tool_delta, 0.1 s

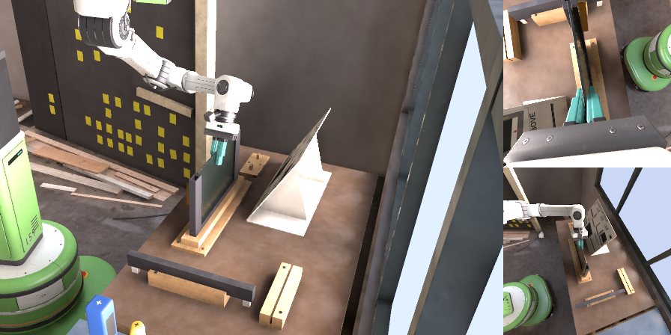R -67 764 1308, -14 90 -41, -95 0 33, 8. Base. Camera 970, 3 51 86, 100 -6 0

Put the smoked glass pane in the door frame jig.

R499500502500500500520 B500500500
